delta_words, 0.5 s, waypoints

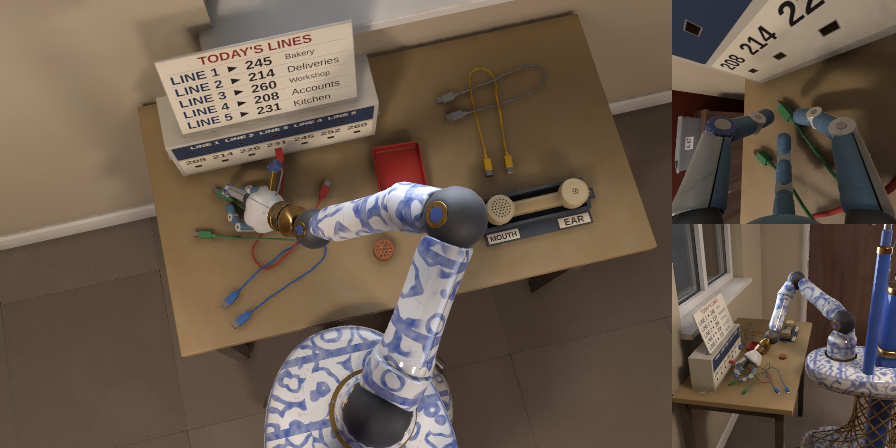R -220 1475 429, -68 60 41, 52 80 -30, 27, tips 0 -21 146, 19 10 147, -19 11 147. Base. Camera 1510, -1 97 25, 100 1 0

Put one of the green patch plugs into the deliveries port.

R left 15 down 12 away 5 cw 2 close 1t500500500i500500500m500500500
